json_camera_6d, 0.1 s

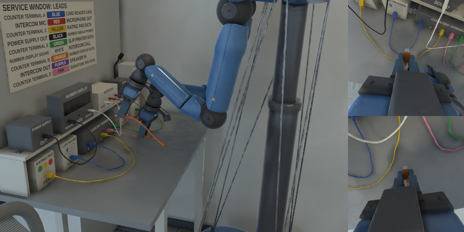R -138 77 1556, -32 84 43, 40 -29 87, 17. L -204 -11 1395, -43 83 36, 17 -31 93, 17. Base. Camera 655, 1 -95 -32
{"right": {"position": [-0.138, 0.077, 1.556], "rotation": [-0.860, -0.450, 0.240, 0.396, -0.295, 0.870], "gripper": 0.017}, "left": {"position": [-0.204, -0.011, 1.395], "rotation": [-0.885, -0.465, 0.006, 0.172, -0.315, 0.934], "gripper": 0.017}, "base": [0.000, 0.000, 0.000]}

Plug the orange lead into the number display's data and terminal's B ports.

{"right": {"position": [-0.182, 0.084, 1.538], "rotation": [-0.895, -0.414, 0.163, 0.303, -0.299, 0.905], "gripper": 0.000}, "left": {"position": [-0.238, -0.020, 1.391], "rotation": [-0.866, -0.491, 0.093, 0.269, -0.302, 0.914], "gripper": 0.000}, "base": [0.000, 0.000, 0.000]}
